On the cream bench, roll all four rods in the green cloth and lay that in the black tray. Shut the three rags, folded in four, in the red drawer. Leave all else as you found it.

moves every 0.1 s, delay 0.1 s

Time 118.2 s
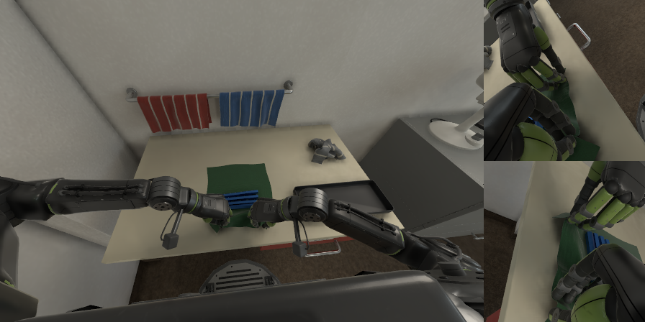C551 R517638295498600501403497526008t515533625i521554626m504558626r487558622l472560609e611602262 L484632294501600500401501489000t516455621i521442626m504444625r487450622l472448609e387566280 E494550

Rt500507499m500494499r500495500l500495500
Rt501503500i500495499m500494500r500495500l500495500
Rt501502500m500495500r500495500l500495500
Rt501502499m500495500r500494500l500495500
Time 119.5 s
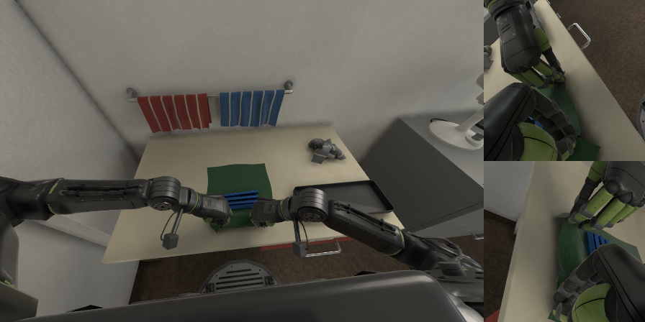C551 R517638295497600501403497525000t513538624i518552626m503550625r487547622l472549609e611602262 L484632294501600500401501489000t516455621i521442626m504444625r487450622l472448609e387566279 E494550

R501501499
Rt503518492m501494497
Rt503518492m501493497
R500500499i496491496
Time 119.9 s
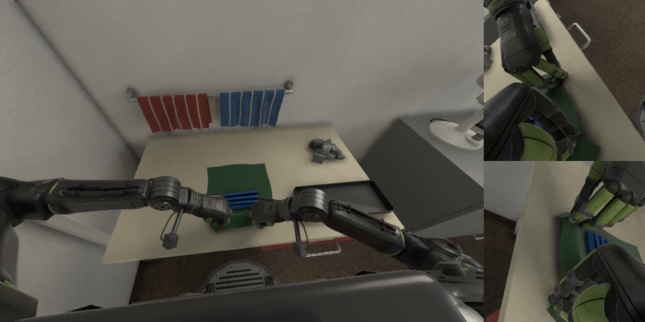C551 R517638295497600501403497525000t514544623i524546624m503551625r487547622l472549609e611602262 L484632294501600500401501489000t516455621i521442626m504444625r487450622l472448609e387566279 E494550

hold
hold
hold
hold
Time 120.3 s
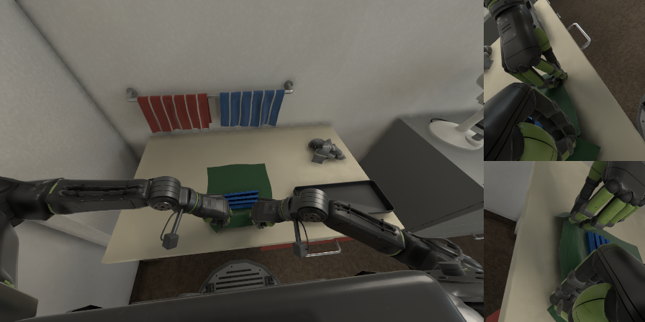C551 R517638295497600501403497525000t513544623i522547625m503551625r487547622l472549609e611602262 L484632294501600500401501489000t516455621i521442626m504444625r487450622l472448609e387566279 E494550

hold
hold
hold
hold
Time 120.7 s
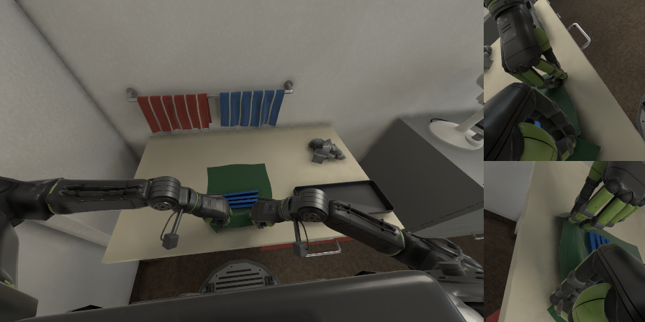C551 R517638295497600501403497525000t513544623i522547625m503551625r487547622l472549609e611602262 L484632294501600500401501489000t516455621i521442626m504444625r487450622l472448609e387566279 E494550

hold
R500499500500499500500
R500497500
R500495500500498500500
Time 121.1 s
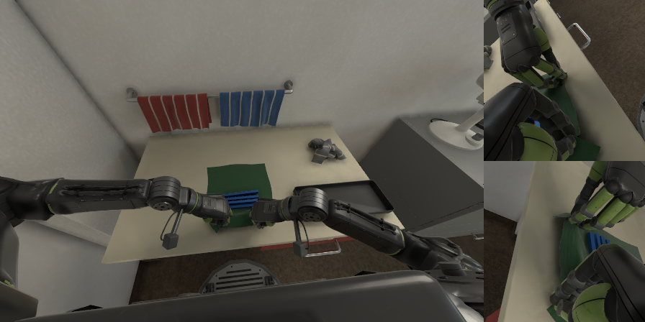C551 R517638295497600501403497525000t513544623i522547625m503551625r487547622l472549609e611602262 L484632294501600500401501489000t516455621i521442626m504444625r487450622l472448609e387566279 E494550

R500493500500497500500
R501491501500497500500i498489495
R501491502500496499500
R501491503500495499500
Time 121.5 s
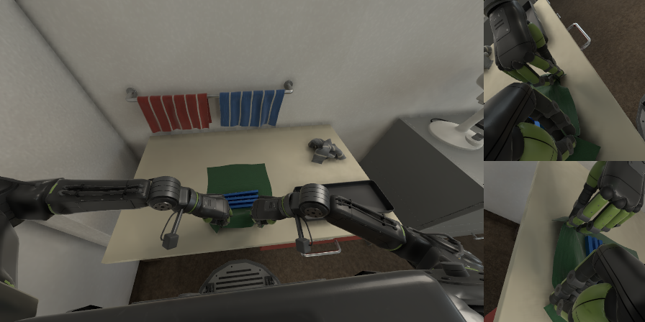C551 R518635296498600501402497521000t514544623i523546624m503551626r487547622l472549609e611601264 L484632294501600500401501489000t516455621i521442626m504444625r487450622l472448609e387566279 E494550

R500491503500494500500i496491496
R501492503500494499500
R501494503500495499500
R500496503500496499500
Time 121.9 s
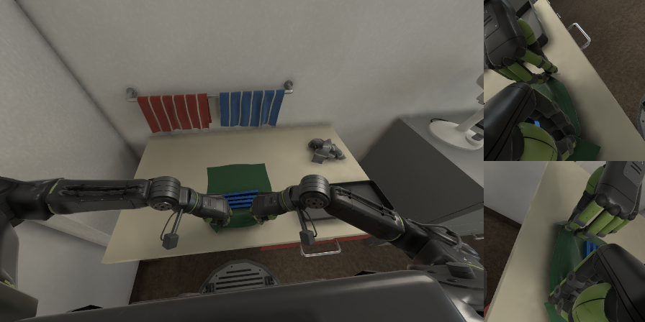C551 R518632297499600500401499512000t514545623i523546624m503552626r487547622l472549609e611599268 L484632294501600500401501489000t516455621i521442626m504444625r487450622l472448609e387566279 E494550

R500497502500496499500
R500498501500498499500
hold
hold
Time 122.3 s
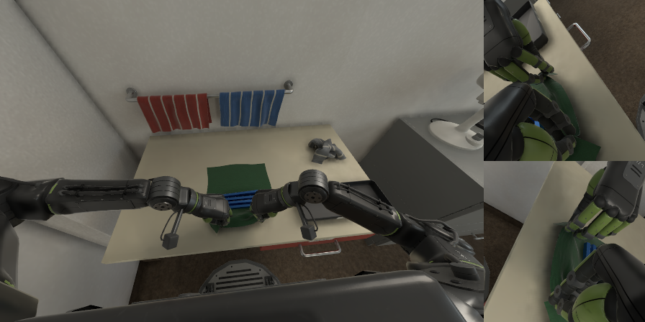C551 R518631298500600500400500508000t514545623i523546624m503552626r487547622l472549609e610599271 L484632294501600500401501489000t516455621i521442626m504444625r487450622l472448609e387566279 E494550

R501498500499499500500 L499498500
R501496501499498500500 L499496502499500500500
R502495503498498500500 L498494504498500500500
R503494505497497500500 L498493506497500500500e501490504
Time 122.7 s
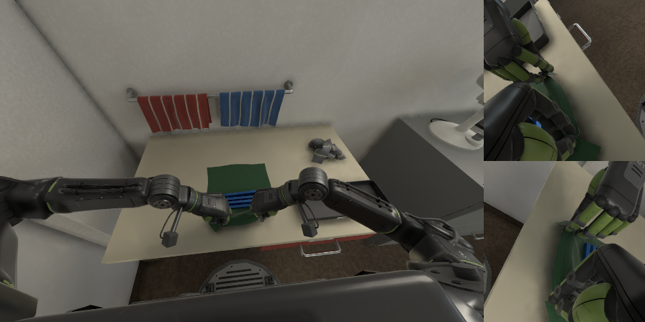C551 R519631299500600499400500506000t514545623i523546624m503552626r487547622l472549609e610598272 L483631295501600498401501489000t516455621i521442626m504444625r487450622l472448609e387565279 E494550

R503493507496496500500 L497492507496500500500
R503492508495496500500 L497492508496501500500
R503492508495496500500 L497493510496500500500
R502492509495496500500 L497493510495500500500
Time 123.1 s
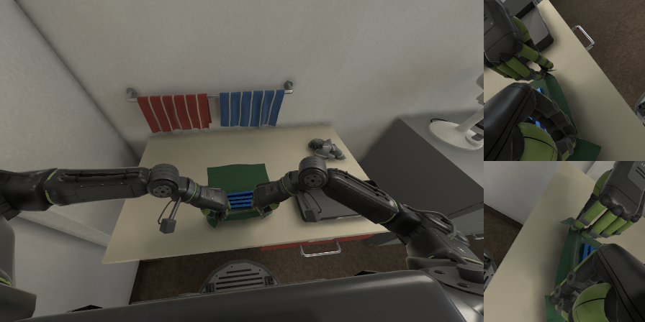C551 R520628302500600492400500500000t513545623i523545624m503552626r487547622l472549609e609597275 L482628298501600493401500489000t516455621i521442626m504444625r487450622l472448609e387561281 E494550

R501493510494497500500 L496493510495500500500
R501494511494498500500 L496494511494500500500
R501495511494498500500 L497494512494500499500
R501496511494498499500 L498495512494500499500
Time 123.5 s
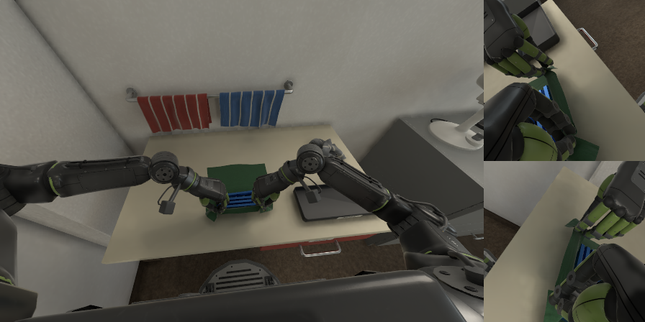C551 R520625306500599483400500496000t513545623i523545624m503552626r487547622l472549609e606596280 L481625303501599484401500489000t516455621i521442626m504444626r487450622l472448609e388560282 E494550

R500497511494499499500 L498497511494500500500
R500498511495500499500 L497498511494500500500e507500507
R500499512495500499500 L497499512494500500500e505499506
R500500512494500499500 L498499512494500499500
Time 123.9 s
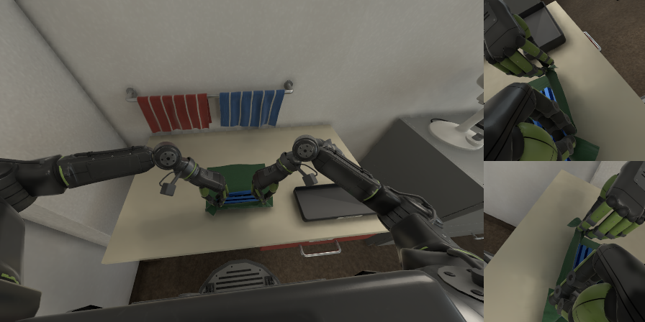C551 R520624311502597475400500494000t513545623i523546624m503552626r487547622l472549609e602596285 L480624308502597475401500489000t516455621i521442626m504444626r487450622l472448609e390561284 E494550

R499500512494500500500 L498500513494500499500
R499500511495500500500 L498500512495500500500
R499499510496500499500 L498500510496500500500
R500499508496500499500 L498500509496500500500
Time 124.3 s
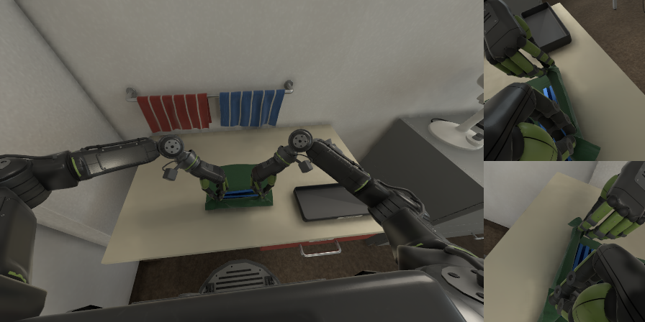C551 R520624316502594466400500494000t513545623i523545624m503552626r487547622l472549609e598596289 L480624313504594467401500489000t516455621i521442626m504444626r487450622l472448609e394562287 E494550

R500500506497500500500 L499499507497500500500
R500500504 L499499504498500500500
L499500501
R500499499500500499500
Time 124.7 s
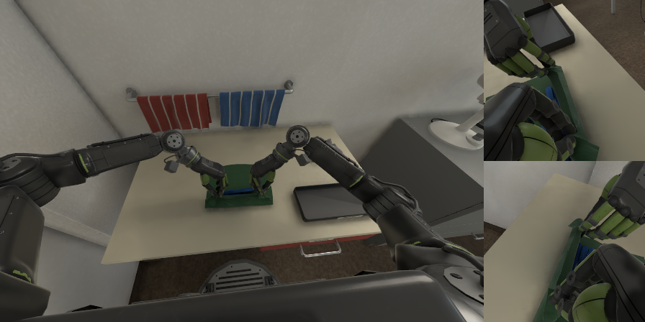C551 R519624319502593463400500494000t513545623i523545624m503552626r487547622l472549609e596595291 L480624316504593463401500489000t516455621i521442626m504444625r487450622l472448609e396563288 E494550

hold
hold
hold
L500499499
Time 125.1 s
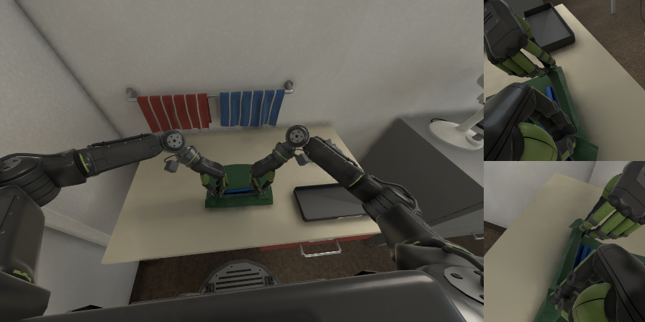C551 R519624319503593462400500494000t513545623i523545624m503552626r487547622l472549609e595595291 L480624316504593463401500489000t516455621i521442626m504444625r487450622l472448609e396563289 E494550

hold
R501499500
R501500501499500500500 L499500500499500500500
R500500503 L499501502
